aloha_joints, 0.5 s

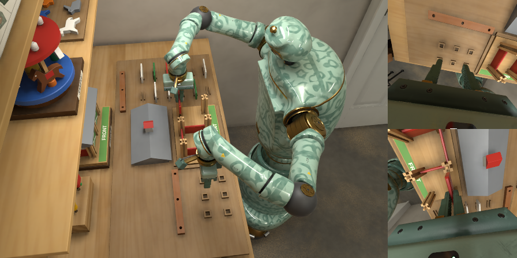R joints 119 15 -92 87 -111 115 -56, 499 -32 194, 0 0 -100, 100 -1 0, 7. L joints 136 66 -107 111 151 -123 86, 442 338 205, 1 0 -100, -1 -100 0, 46. Torso joints 259. Base. Camera 540 874 1193, -7 -60 -80, -99 11 0
[2.378, 1.152, -1.872, 1.938, 2.627, -2.143, 1.510, 0.42, 2.084, 0.269, -1.603, 1.518, -1.932, 2.004, -0.973, 0.06, 0.259, 0.000, 0.000, 0.000]

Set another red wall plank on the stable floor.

[2.378, 1.153, -1.872, 1.938, 2.627, -2.143, 1.509, 0.42, 2.056, 0.277, -1.601, 1.534, -1.935, 1.981, -0.953, 0.00, 0.259, 0.000, 0.000, 0.000]
